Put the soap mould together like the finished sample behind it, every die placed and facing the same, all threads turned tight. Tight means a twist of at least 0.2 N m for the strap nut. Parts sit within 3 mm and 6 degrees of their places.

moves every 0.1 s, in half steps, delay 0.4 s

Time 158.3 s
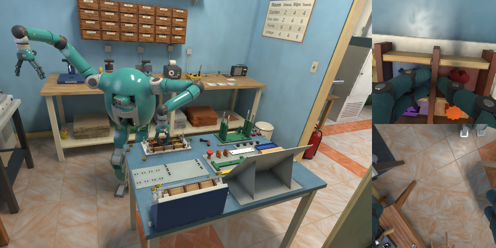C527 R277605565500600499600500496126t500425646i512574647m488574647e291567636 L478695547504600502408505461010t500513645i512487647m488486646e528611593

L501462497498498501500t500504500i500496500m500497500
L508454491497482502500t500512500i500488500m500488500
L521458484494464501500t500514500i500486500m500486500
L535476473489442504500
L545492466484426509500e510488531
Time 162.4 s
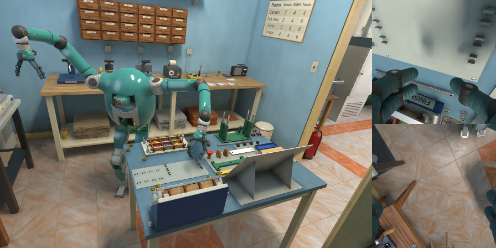C527 R277605565500600499600500496126t500425646i512574647m488574647e291567636 L530685504485584448589534529040t500529646i512472647m488472647e533611605

B532522451
B523516463
B511507482
hold
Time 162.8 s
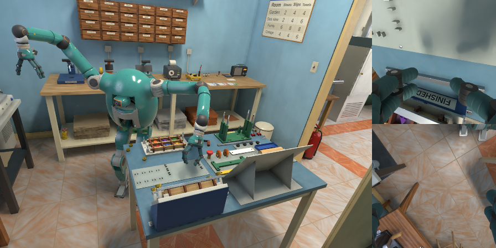C527 R274605569500600499599500486126t500425646i512574647m488574647e295567638 L520685484479584450592534520040t500529646i512472647m488472647e534611583

hold
hold
hold
hold
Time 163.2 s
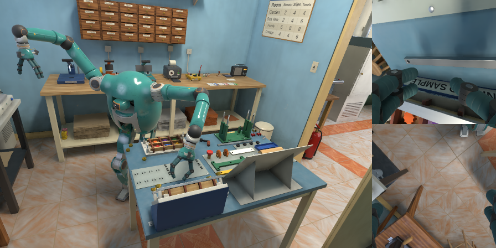C527 R272605572500600500597500475126t500425646i512574647m488574647e301567639 L506686459474584453593534510040t500529646i512472647m488472647e531611557

hold
hold
L501520501
L504542499
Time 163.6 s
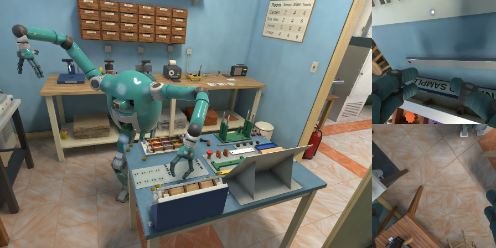C527 R272605572500600499597500475126t500425646i512574647m488574647e300567639 L507685461474584453593534510040t500529646i512472647m488472647e531611558

L506550492
L508546485
L514528474
L516508464
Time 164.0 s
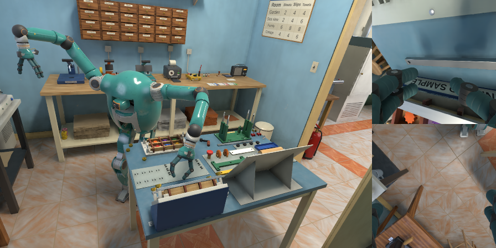C527 R272605573500600499597500475126t500425646i512574647m488574647e300567639 L507687461474584452593534510040t500529646i512472647m488472647e531611557

L516502464
L515500468
L510500481
L503500495
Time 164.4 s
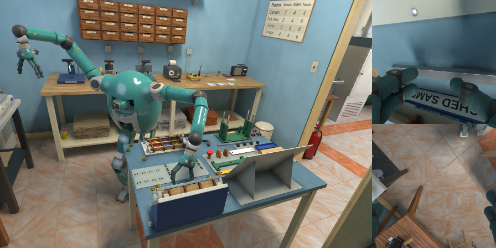C527 R272605572500600499597500475126t500425646i512574647m488574647e300567639 L509696456474584453593535510040t500529646i512472647m488472647e528617551

hold
hold
hold
hold
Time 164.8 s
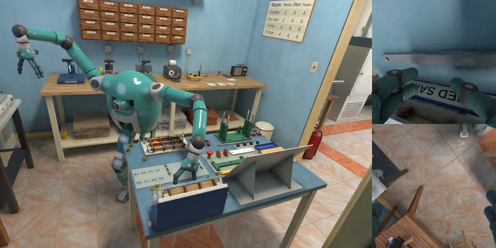C527 R272605572500600499597500475126t500425646i512574647m488574647e300567639 L512696451474584453593535510040t500529646i512472647m488472647e526620548

L500510500
L500520500
L500524500
L500522503
L495514512
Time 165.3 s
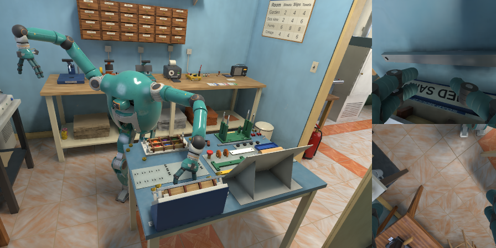C527 R272605572500600499597500475126t500425646i512574647m488574647e300567639 L512696451474584452593534510040t500529646i512472647m488472647e526620548

L487504525
L484500533
L484500536
L485500532499500501500
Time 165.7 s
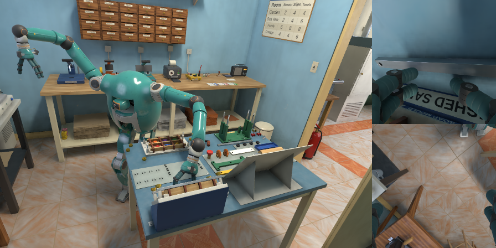C527 R272605572500600499597500475126t500425646i512574647m488574647e300567639 L512701451474584453593535510040t500529646i512472647m488472647e525622547

L489498523
L493490514
L498480504
L500476500
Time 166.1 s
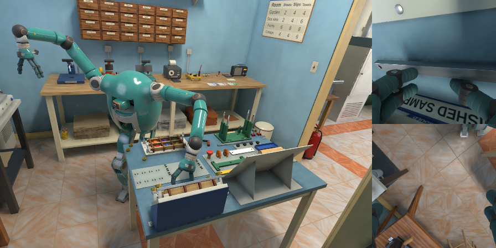C527 R272605572500600499597500475126t500425646i512574647m488574647e300567639 L508701458474584452593534510040t500529645i512472647m488472647e529617553

L500480500
L500488500
hold
hold
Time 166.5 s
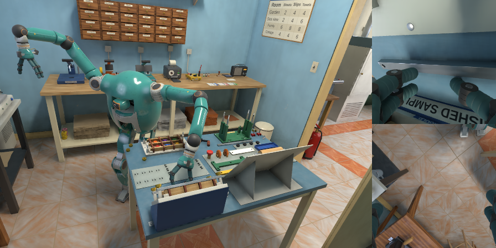C527 R272605572500600499597500475126t500425646i512574647m488574647e300567639 L507699461474584452593535510040t500529645i512472647m488472647e530616555

hold
L500478500502504496500
L501460501502512490500t500496500i500504500m500505499
L504462502506532476500t500495500i500505500m500506499
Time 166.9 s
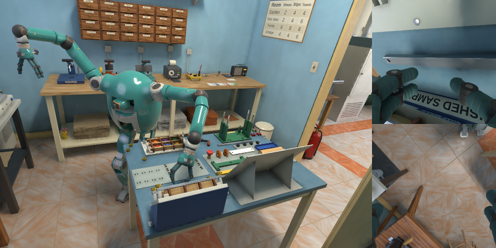C527 R272605572500600499597500475126t500425646i512574647m488574647e300567639 L507696461474584452593535510040t500529645i512472647m488472647e531615555

L505478503509554462500t500495500i500505500
L505490503513564457500t500498500i500502500m500502500
L508498503515568460500t500492497i500507498m500506498e470502463
L508500503518572463500t500497499i500503499m500502499e466502458
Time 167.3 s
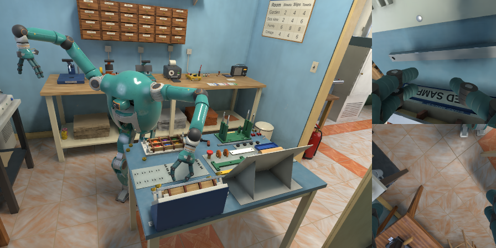C527 R272605572500600499597500475126t500425646i512574647m488574647e300567639 L508691461475586455596529503037t500528645i512473647m488473647e531613556

L508500506521574466500t500491497i500507498m500506498
L508502506522574470500t500500501i500500501m500500501
L507500505521570476500t500495499i500504499m500504500
L504500504519556483500t500505502i500497501m500497501
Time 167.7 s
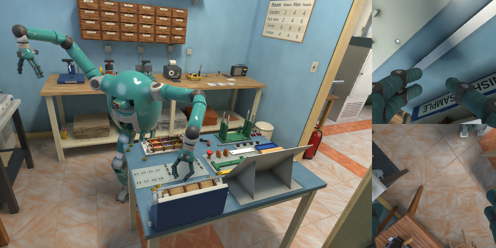C527 R272605572499600499597500475126t500425646i512574647m488574647e300566639 L510689462487596477587500450023t500520644i512480646m488480645e524613548

L503500503515540490500i500497501m500498501
L501500501507520496500m500497501
L501500499501506499500
hold
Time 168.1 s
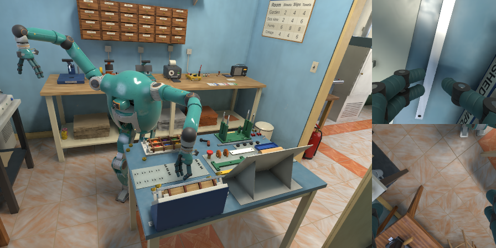C527 R272605572500600499597500475126t500425646i512574647m488574647e300566639 L511689464497600495555498416019t500517644i512482645m488482646e518615541

hold
L500526500
L501552501
L503560500
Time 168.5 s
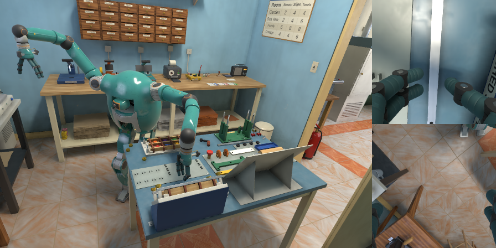C527 R272605572500600499597500475126t500425646i512574647m488574647e300566639 L512689464499600500543501410026t500522645i512479647m488479646e514617538

L503554500499498499500
L500542500
L500528500500500500500
hold
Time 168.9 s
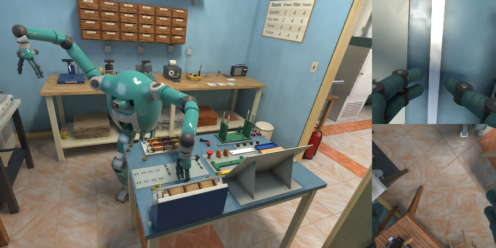C527 R272605572500600499597500475126t500425646i512574647m488574647e300566639 L512698464499600500543501410026t500522645i512479647m488479646e514621537

L500504500
hold
Lt500496500i500504500m500504500
hold
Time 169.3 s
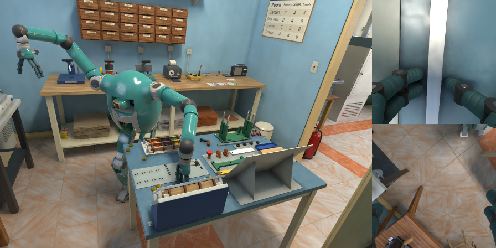C527 R272605573500600499597500475126t500425646i512574647m488574647e300566639 L512704464500600500544500410026t500522645i512479646m488479646e513624536

Lt500496500i500504500m500504500
Lt500496500i500504500m500504500
Lt500496500i500504500m500504500
Lt500496500i500504500m500504500
Lt500498500i500504500m500501500
Lt500499500i500499500
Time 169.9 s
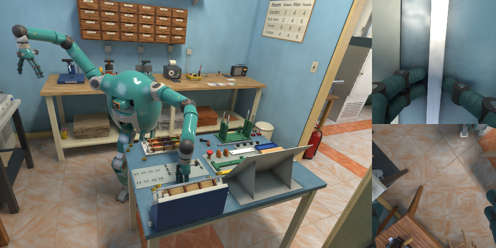C527 R272605573500600499597500475126t500425646i512574647m488574647e300566639 L512704465500600500544500410020t500519645i512481646m488482646e513624536

Lt500489495i500508497m500508497
Lt500478489i500516493m500517493
Lt500471483i500523489m500523489
L500504500t500472485i500522490
Lt500473485
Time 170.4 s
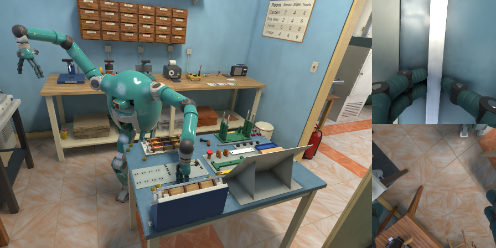C527 R272605573500600499597500475126t500425646i512574647m488574647e300566639 L512704464500600500544500410015t500517645i512484646m488484646e513624536

Lt500474486
hold
hold
L501482499
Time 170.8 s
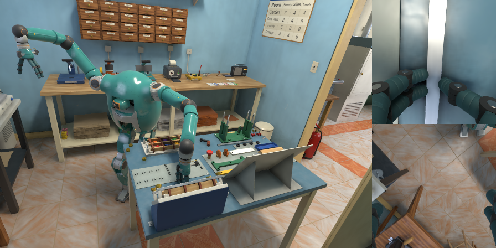C527 R272605573500600499597500475126t500425646i512574647m488574647e300566639 L512704464500600500544500410012t500514644i512485646m488485646e513624536

L501458499
L499422499
L491402505500502500500
L463408522500508500500
Re500502500 L431432540500516500500e522450528
L409464551501520499500
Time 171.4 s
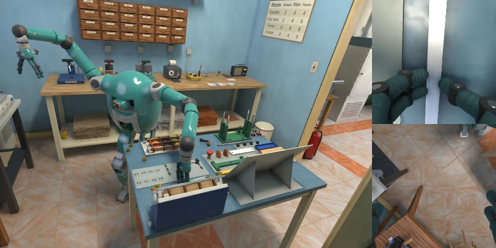C527 R272605572500600499597500475126t500425646i512574647m488574647e300566639 L512698464500600500544500410012t500514644i512485646m488485646e514622536

L396488557503522500500
L393498560501524501500
L393500560501526501500
L393500560501526501500
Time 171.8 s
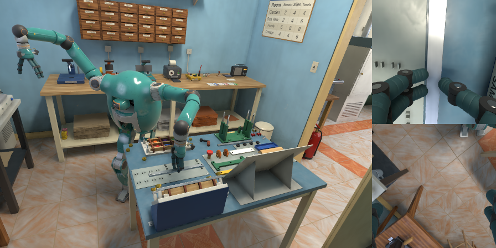C527 R272605572500600499597500475126t500425646i512574647m488574647e300567639 L502681470500600500536500407012t500514644i512485646m488485646e518611541

L391500561501524501500e484492488
L393500560501524501500e474490480
L400500556503524500500e470494475
L424500543503518500500e473496478
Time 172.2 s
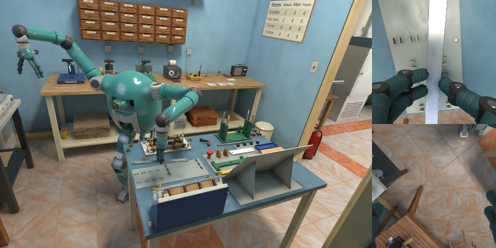C527 R272605572500600499597500475126t500425646i512574647m488574647e300567639 L476680485500600500515500401012t500514644i512485646m488485646e519608544

L450500528501512501500
L475500514
hold
hold
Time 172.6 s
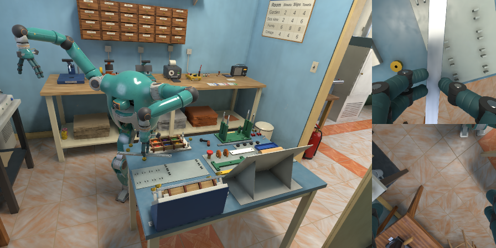C527 R272605572499600499597500475126t500425646i512574647m488574647e300567639 L455680497501600501499501400012t500514644i512485646m488485646e513606539

hold
hold
B499500501
B497498509
B494494523
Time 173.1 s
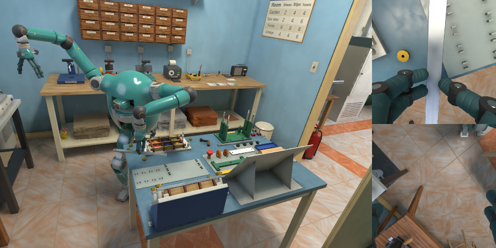C527 R272605572500600499597500475126t500425646i512574647m488574647e300567639 L451680499500600501496501400012t500514644i512485646m488485646e512606538

B490490539
B485486552
B483484561
B482482567
B481482569
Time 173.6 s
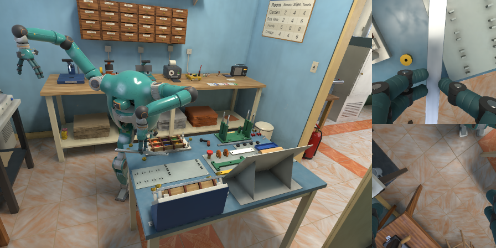C527 R274605569499600499598500478126t500425646i512574647m488574647e299567637 L455680501500600501500501400012t500514644i512485646m488485646e514606543

B482483565
B484485557
B488488546
B492492533
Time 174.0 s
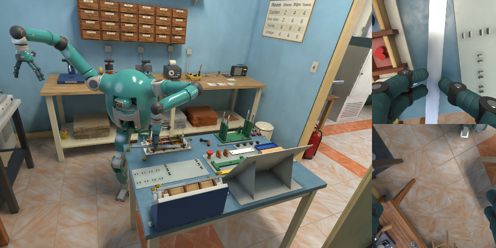C527 R282605554500600499600500496126t500425646i512574647m488574647e295567625 L473680520500600501518501402012t500514644i512485646m488485646e524606571

B496496517
hold
hold
hold
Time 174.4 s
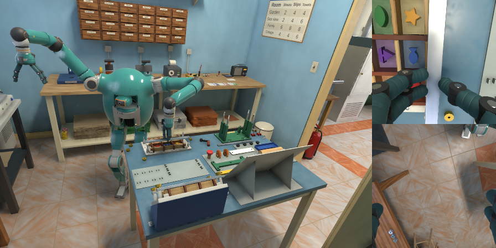C527 R293605540500600499599500515126t500425646i512574647m488574647e294567611 L487680543499600501536501407012t500514644i512485646m488485646e528606604

hold
hold
L500516500t500475487i500522490m500523490
L499530498
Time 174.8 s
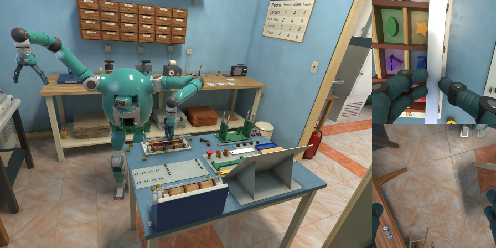C527 R295605538500600499599500517126t500425646i512574647m488574647e294567611 L489680544499600501538501407012t500514644i512485646m488485646e528606605

L499524498
hold
hold
hold
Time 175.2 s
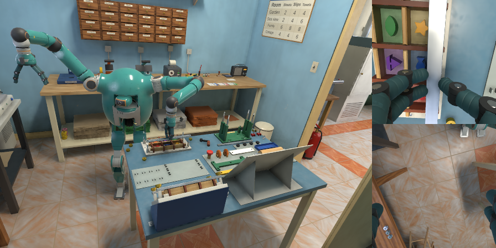C527 R295605538500600499599500517126t500425646i512574647m488574647e294567611 L489681544499600501538501407012t500514644i512485646m488485646e528607605

hold
L500504500
L499508498503502501500
L497514499
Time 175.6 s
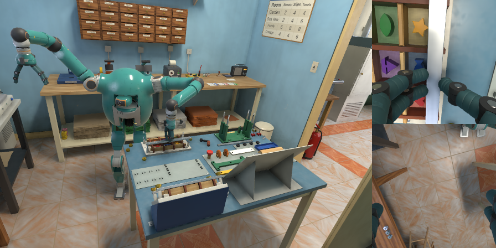C527 R295605538500600499599500517126t500425646i512574647m488574647e294567611 L489685544499600501538501407012t500514644i512485646m488486646e528608604

L498514501
L501510502
hold
hold
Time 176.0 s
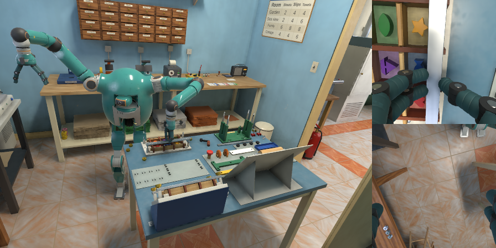C527 R295605538500600499599500517126t500425646i512574647m488574647e294567611 L489686544499600502537503407012t500514644i512485646m488486646e528609603

L500498500
hold
hold
L500498500
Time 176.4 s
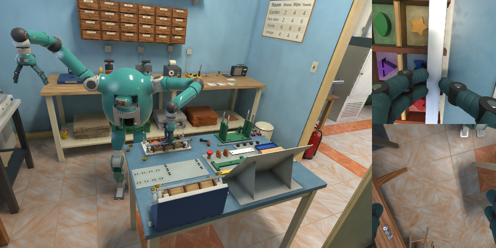C527 R295605538500600499599500517126t500425646i512574647m488574647e294567611 L489688544499600502537503407012t500514644i512485646m488486646e528609603

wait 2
L502510499
L502520499501500502500
L500524500
L500522500
hold
L500502500
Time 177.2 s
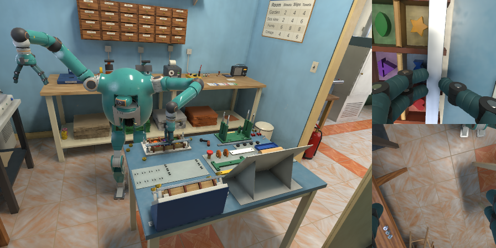C527 R295605538500600499599500517126t500425646i512574647m488574647e294567611 L489689544499600502537503407012t500514644i512485646m488486646e528610603

hold
hold
L500502500t500487494i500512495m500512495
Lt500499500i500501500m500501500
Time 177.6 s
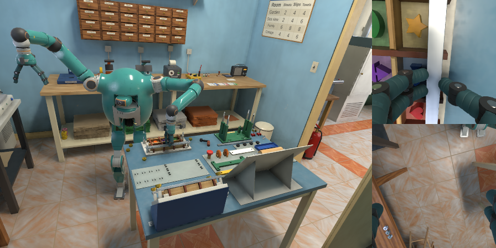C527 R295605538500600499599500517126t500425646i512574647m488574647e294567611 L489693544498600503537503407012t500514644i512485645m488486646e528612602

Lt500502500i500499500m500499500
Lt500502500i500497500m500497500
Lt500503500i500496500m500496500
Lt500505500i500495500m500494500
Lt500506500
hold
Lt500502501i500498501
Lt500501501
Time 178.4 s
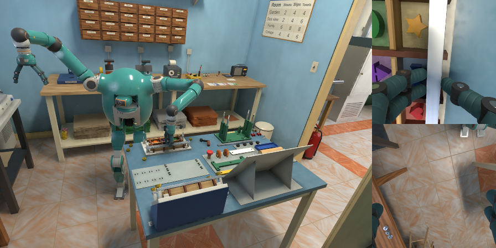C527 R295605538500600499599500517126t500425646i512574647m488574647e294567611 L489693544498600503537503407018t500518645i512483646m488483646e528612602

L500488500
L500470500
L509450501t500499500i500501500m500501500
L523438507
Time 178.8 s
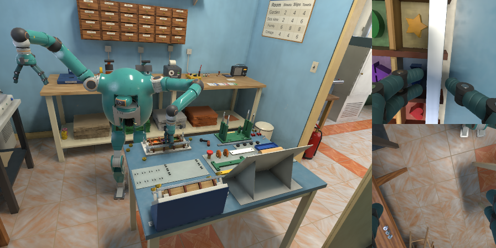C527 R295605538500600499599500517126t500425646i512574647m488574647e294567611 L489693544498600503537503407028t500523645i512479646m488478646e528612602

L551448516
L588476527
L609494535499502498500e525494568
L614500536e521492567
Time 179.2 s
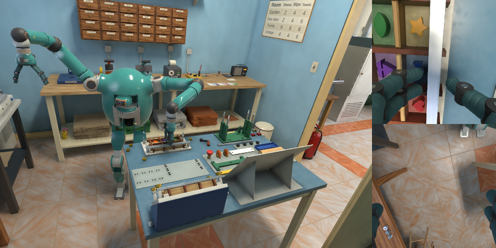C527 R295605538500600499599500517126t500425646i512574647m488574647e294567611 L490685544498600502537503407028t500523646i512478647m488478646e529608606

L613500534
L616500535
L616502535499502498500
L614502536
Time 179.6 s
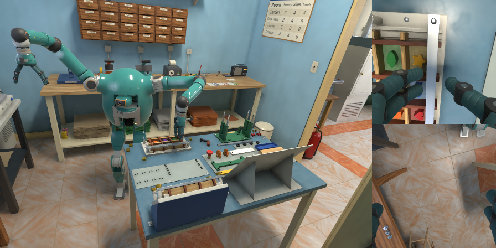C527 R295605538500600499599500517126t500425646i512574647m488574647e294567611 L507680549498600502536503407027t500523646i512478647m488479646e533607617

L612500536
L614500536499500498500
L613500534499502496500
L613500534
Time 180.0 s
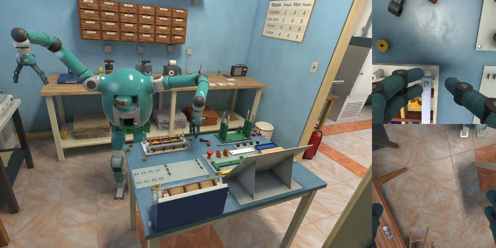C527 R295605538500600499599500517126t500425646i512574647m488574647e294567611 L532680557498600502535502406027t500523646i512479647m488479646e536607629

L602512533
L584534526
L555548516499502498500
L525550507e498508488
